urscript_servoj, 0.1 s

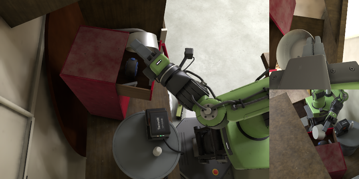R joints -5 21 9 103 68 -16 -79, 518 -170 582, 64 -77 -2, 25 19 95, 7. Torso joints 378. Camera 522 189 1063, 1 -41 -91, -100 3 -2
servoj([-0.0804, 0.3726, 0.1508, 1.7913, 1.1786, -0.2806, -1.3751])
rq_move(236)
set_torso([0.378])

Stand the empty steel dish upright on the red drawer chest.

servoj([-0.0485, 0.3481, 0.1646, 1.6801, 1.1174, -0.1132, -1.3860])
rq_move(255)
